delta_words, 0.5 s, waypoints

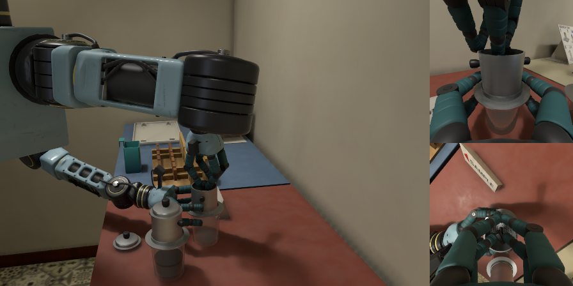R -15 340 748, 9 99 15, 85 0 -53, 0, tips 18 -6 131, 19 7 132, -19 9 131, -19 -14 131. L -30 408 734, 96 4 -28, -28 0 -96, 55, tips 19 36 131, 19 -35 131, -19 -39 131, -19 41 131. Base. Camera 498, 0 32 95, 100 0 0

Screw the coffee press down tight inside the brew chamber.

R right 7 near 20 cw 75t500500498i500497497m500495498r500506498 L right 0 tipaway 0 close 15t500481496i501530492m501531492r501470493 B500500500
